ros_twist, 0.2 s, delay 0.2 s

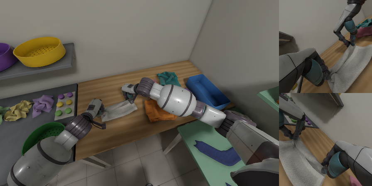R 627 17 59, 9 7 -99, 78 61 11, 0, tips 21 43 154, 30 63 155, 5 62 153. L 552 199 55, 33 -2 -94, -94 8 -33, 0, tips 22 -45 152, 30 -56 153, 5 -58 153. Base. Head -7 51. Camera 156 -9 695, 62 -8 -78, -12 -99 0

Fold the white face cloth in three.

right_twist: {linear: {x: -0.084, y: -0.023, z: -0.023}, angular: {x: 0.10, y: -0.14, z: -0.35}}
right_gripper: {position: 0.000}
right_thumb: {thumb_x: 0.000, thumb_y: 0.000, thumb_z: 0.000}
right_index: {index_x: 0.000, index_y: 0.000, index_z: 0.000}
right_middle: {middle_x: 0.000, middle_y: 0.000, middle_z: 0.000}
left_twist: {linear: {x: -0.016, y: -0.001, z: -0.020}, angular: {x: 0.02, y: 0.09, z: 0.02}}
left_gripper: {position: 0.000}
left_thumb: {thumb_x: 0.000, thumb_y: 0.000, thumb_z: 0.000}
left_index: {index_x: 0.000, index_y: 0.000, index_z: 0.000}
left_middle: {middle_x: 0.000, middle_y: 0.000, middle_z: 0.000}
cmd_vel: {linear: {x: 0.000, y: 0.000}, angular: {z: 0.00}}
head: {pan: 0.00, tilt: 0.00}
